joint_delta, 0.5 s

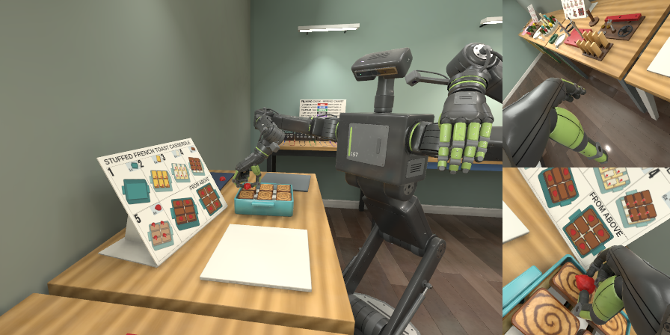R joints 102 49 -105 119 57 -83 96, 484 -211 941, -1 0 -100, 92 -38 -1, 13, tips 17 26 106, 18 65 107, 6 43 71, -10 40 63, -21 39 57. L joints 107 82 -62 127 83 -109 63, 352 370 1140, 1 0 -100, -91 -42 -1, 96, tips 15 12 123, 21 -106 124, 4 -106 125, -13 -107 122, -28 -104 102. Torso joints 385. Base. Camera 954 623 1247, -49 -84 -23, -86 51 0

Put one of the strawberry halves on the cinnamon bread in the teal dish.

R486488497500484480546499t500500500i500499500m500500500r500500500l501500500 B500500500
